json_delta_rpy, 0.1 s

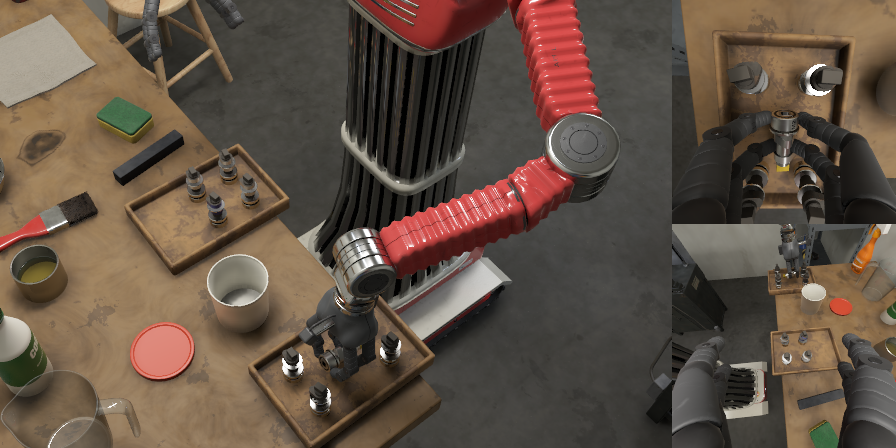R 463 -48 302, 6 73 -68, 100 -8 0, 126, tips 18 -74 147, 18 74 147, -18 74 147, -18 -74 147. L 555 459 55, 17 -2 -99, 0 -100 2, 24, tips 18 20 146, 18 -20 147, -18 -14 146, -18 14 145. Camera 918 908 1200, -37 -46 -81, -79 61 1

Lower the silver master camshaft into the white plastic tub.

{"left": {"position": {"x": -1.8, "y": -6.0, "z": 15.9}, "rotation": {"roll": -5.0, "pitch": -5.1, "yaw": 3.6}, "grip": 0.07, "thumb": {"thumb_x": 0.0, "thumb_y": -1.5, "thumb_z": -0.5}, "index": {"index_x": 0.0, "index_y": 2.0, "index_z": -1.0}, "middle": {"middle_x": 0.0, "middle_y": 2.0, "middle_z": -1.0}, "ring": {"ring_x": 0.0, "ring_y": -2.2, "ring_z": -0.8}}}
